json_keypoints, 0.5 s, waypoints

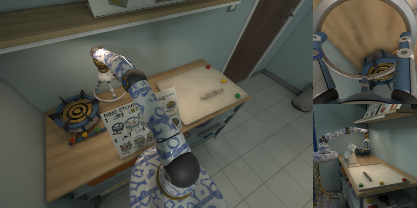R 689 103 973, -2 3 -100, -53 85 3, 142, tips 0 -94 138, 80 46 143, -78 45 145. Base. Camera 8 117 1601, 55 -28 -79, -46 -89 0
{"arm": {"points": [692.2, 100.2, 1092.6, 732.0, 34.5, 969.8, 646.4, 172.0, 975.5], "thumb": [0.0, -93.5, 137.6], "index": [79.6, 45.9, 143.2], "middle": [-77.6, 44.8, 144.5]}, "base": [0.0, 0.0, 0.000]}

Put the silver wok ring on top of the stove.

{"arm": {"points": [691.6, 100.2, 1095.4, 731.5, 34.5, 972.7, 645.9, 172.0, 978.2], "thumb": [0.0, -114.5, 122.6], "index": [96.7, 57.4, 118.2], "middle": [-95.6, 57.5, 118.4]}, "base": [1.0, 20.6, 0.000]}
